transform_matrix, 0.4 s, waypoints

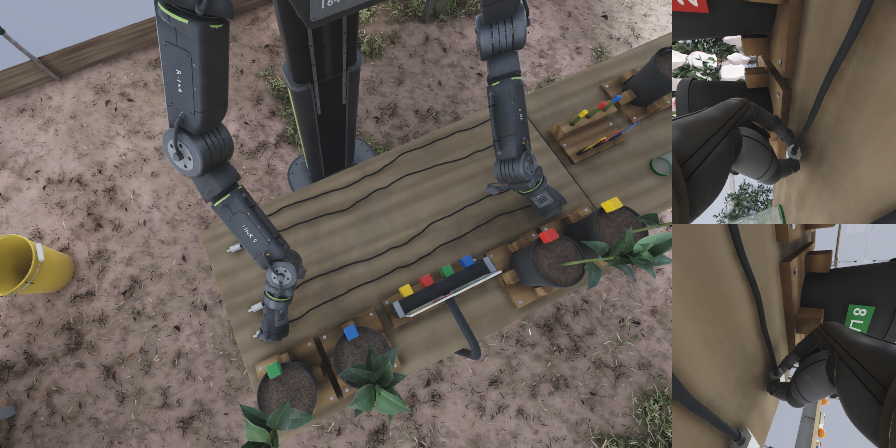R 503 -430 12, -1 -70 -71, 100 -2 0, 3, tips 14 28 104, 13 50 105, 5 38 53, -8 36 47, -18 35 43. L 517 370 17, 1 71 -70, -100 1 -1, 2, tips 12 -28 104, 22 -47 105, 6 -37 54, -8 -34 48, -18 -33 44. Base. Camera 547 -242 809, -26 10 -96, 42 91 -2
right matrix: 0.015 1.000 -0.013 0.503 0.710 -0.020 -0.704 -0.430 -0.704 0.001 -0.710 0.012; gripper: 0.003; thumb: 0.014 0.028 0.104; index: 0.013 0.050 0.105; middle: 0.005 0.038 0.053; ring: -0.008 0.036 0.047; little: -0.018 0.035 0.043
left matrix: -0.001 -1.000 0.009 0.517 -0.704 0.007 0.710 0.370 -0.710 -0.006 -0.704 0.017; gripper: 0.002; thumb: 0.012 -0.028 0.104; index: 0.022 -0.047 0.105; middle: 0.006 -0.037 0.054; ring: -0.008 -0.034 0.048; little: -0.018 -0.033 0.044
base: 0.000 0.000 0.000

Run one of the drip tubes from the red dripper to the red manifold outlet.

right matrix: -0.068 0.996 0.057 0.484 0.699 0.088 -0.709 -0.431 -0.711 -0.008 -0.703 0.063; gripper: 0.000; thumb: 0.014 0.037 0.102; index: 0.015 0.042 0.103; ring: -0.008 0.036 0.046
left matrix: -0.116 -0.990 0.078 0.507 -0.676 0.136 0.724 0.370 -0.727 0.032 -0.685 0.050; gripper: 0.000; thumb: 0.019 -0.048 0.096; index: 0.017 -0.029 0.096; middle: 0.006 -0.038 0.053; ring: -0.008 -0.035 0.047; little: -0.018 -0.034 0.043
